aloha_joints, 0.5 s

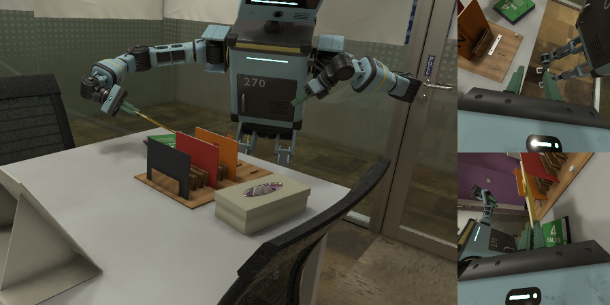R joints 94 71 -84 63 -21 91 -44, 483 -433 175, 1 94 -35, 43 -32 -84, 3. L joints 94 64 -59 128 -58 73 -49, 349 155 262, -23 -67 -71, -94 33 -1, 39. Torso joints 405. Base. Camera 1844 225 576, -92 -20 -34, -23 97 7
[1.644, 1.118, -1.033, 2.230, -1.019, 1.281, -0.859, 0.35, 1.648, 1.232, -1.468, 1.096, -0.369, 1.584, -0.769, 0.03, 0.405, 0.000, 0.000, 0.000]

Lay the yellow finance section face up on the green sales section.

[1.644, 1.117, -1.034, 2.229, -1.020, 1.281, -0.859, 0.35, 1.386, 1.402, -1.529, 1.368, -0.156, 1.527, -0.778, 0.00, 0.405, 0.000, 0.000, 0.000]
